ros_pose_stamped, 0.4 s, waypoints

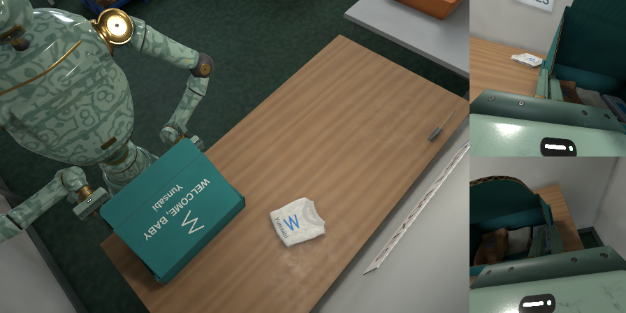R 367 -170 177, 93 -1 -37, -2 -100 0, 13. L 414 203 129, 100 0 -1, 0 -100 2, 3. Base. Camera 914 -32 1128, -39 29 -87, 71 70 -9
right_pose: {position: {x: 0.3675, y: -0.1705, z: 0.1766}, orientation: {x: 0.827, y: -0.008, z: 0.562, w: 0.003}}
right_gripper: {position: 0.0126}
left_pose: {position: {x: 0.4139, y: 0.2027, z: 0.1287}, orientation: {x: 0.710, y: 0.005, z: 0.704, w: 0.008}}
left_gripper: {position: 0.0027}
base: {forward: 0.0000, left: 0.0000, turn_left: 0.000}

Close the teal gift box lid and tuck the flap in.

right_pose: {position: {x: 0.3727, y: -0.2295, z: 0.1816}, orientation: {x: 0.868, y: 0.032, z: 0.495, w: -0.002}}
right_gripper: {position: 0.0155}
left_pose: {position: {x: 0.4140, y: 0.2021, z: 0.1284}, orientation: {x: 0.711, y: 0.004, z: 0.703, w: 0.009}}
left_gripper: {position: 0.0047}
